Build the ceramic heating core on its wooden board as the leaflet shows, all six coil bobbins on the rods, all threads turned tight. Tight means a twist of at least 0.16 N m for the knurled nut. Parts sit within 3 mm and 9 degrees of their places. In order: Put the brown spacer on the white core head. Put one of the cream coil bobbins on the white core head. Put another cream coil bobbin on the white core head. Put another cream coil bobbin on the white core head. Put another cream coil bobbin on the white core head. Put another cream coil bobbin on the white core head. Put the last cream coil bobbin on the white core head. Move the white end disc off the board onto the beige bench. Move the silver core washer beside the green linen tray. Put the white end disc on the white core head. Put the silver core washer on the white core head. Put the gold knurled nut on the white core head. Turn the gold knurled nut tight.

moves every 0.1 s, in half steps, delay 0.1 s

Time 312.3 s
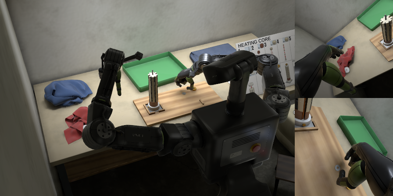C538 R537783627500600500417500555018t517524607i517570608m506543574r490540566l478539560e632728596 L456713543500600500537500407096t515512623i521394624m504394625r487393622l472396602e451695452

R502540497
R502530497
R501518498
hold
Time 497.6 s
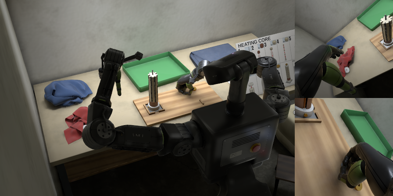C538 R537791627500600500417500555000t517535607i519553608m506543574r491540566l478539559e631732596 L456713544500600500537500407096t515512623i521394624m504394625r487393622l472396602e451695452

Rt500504500
hold
Rt500505499
Rt500505499
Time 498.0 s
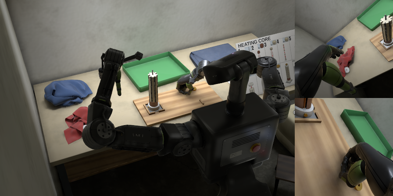C538 R537791627500600500417500555000t517539607i520551608m506543574r491540566l478539559e631732596 L456713544500600500537500407096t515512623i521394624m504394625r487393622l472396602e451695452

Rt500502498i500498498
Rt500502498i500497498m500500497r499500498l501501498
R503496500i500497498l501500498
R503486500t500498500i499503500m500500498r500500498
R503472500t500491500i498512500m500500501r500500501l500500501
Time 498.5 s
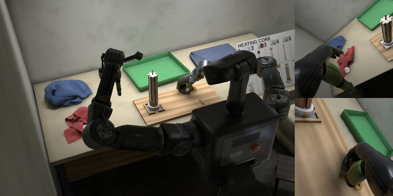C538 R537790627500600500417500555000t517539606i519551608m507543571r490540564l479539557e631731596 L456713544500600500537500407096t515512623i521394624m504394625r487393622l472396602e451695452

R502464497t500486500i498518500m500500502r500500502l500500502
R502460497i498516500m500500502
R503464500t500491501m500500502
R503468500t500496500
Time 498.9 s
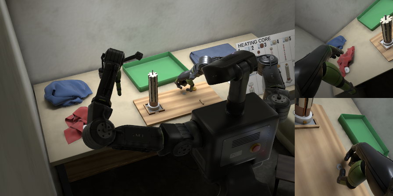C538 R537784627500600500417500555015t517526606i517568608m507543573r490540566l479539559e632729596 L456713543500600500537500407096t515512623i521394624m504394625r487393622l472396602e451695452

R501480498
R501492498
hold
hold
R503514500
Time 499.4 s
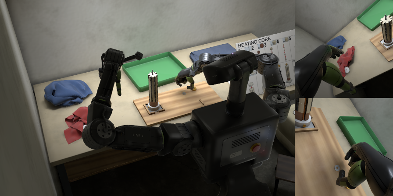C538 R537781627500600500417500555018t517524606i517570608m507543574r490540566l479539559e632727596 L456713544500600500537500407096t515512623i521394624m504394625r487393622l472396602e451695452

R503532500
R503540500
R501536498e497512500
R503530500
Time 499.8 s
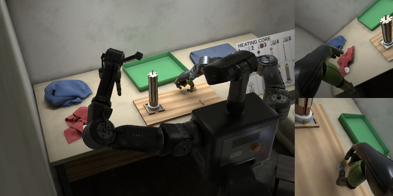C538 R537787627500600500417500555018t517524606i517570608m507543574r490540566l479539559e632731596 L456713544500600500537500407096t515512623i521394624m504394625r487393622l472396602e451695452

R503518500
hold
R501500498
hold
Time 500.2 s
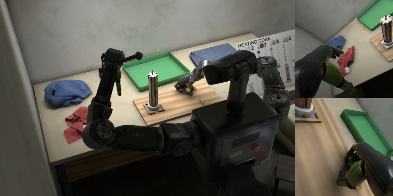C538 R537791627500600500417500555018t517524606i517570608m507543574r490540566l479539559e631732596 L456713544500600500537500407096t515512623i521394624m504394625r487393622l472396602e451695452

hold
Rt500505500i500495500
hold
hold
Ri501495500
